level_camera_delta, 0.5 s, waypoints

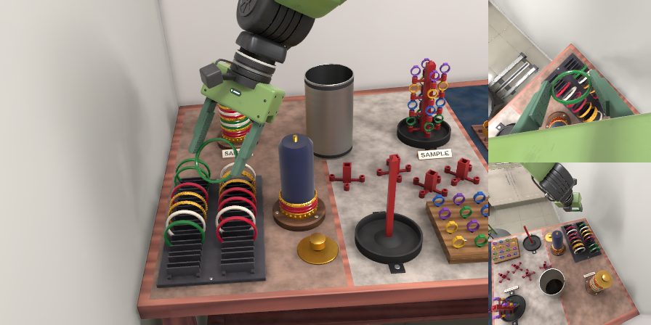R -90 458 678, -46 84 -29, -81 -26 53, 68. Base. Camera 1515, -6 57 82, 100 10 0

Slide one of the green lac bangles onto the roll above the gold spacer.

R589499569449535533496 B500500500
